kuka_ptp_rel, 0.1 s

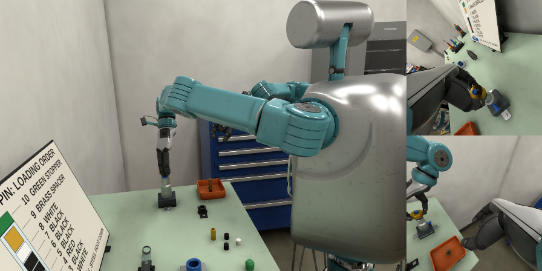R joints 95 34 -82 128 -134 80 -60, 474 -11 194, 11 54 -84, 98 -21 0, 32, tips 15 14 125, 15 79 126, 6 43 74. L joints 112 10 -122 55 113 -111 171, 540 210 126, 0 0 -100, 69 -73 0, 30, tips 15 -25 125, 21 -70 125, 5 -69 124. Torso joints 281. Base. Camera -155 836 493, 62 -74 -27, -77 -63 -4

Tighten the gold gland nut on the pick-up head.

R: GRIP(31.9)
L: PTP_REL {A1 -0.22, A2 0.01, A3 0.00, A4 0.04, A5 -0.10, A6 0.19, A7 0.09}
L: GRIP(15.1)
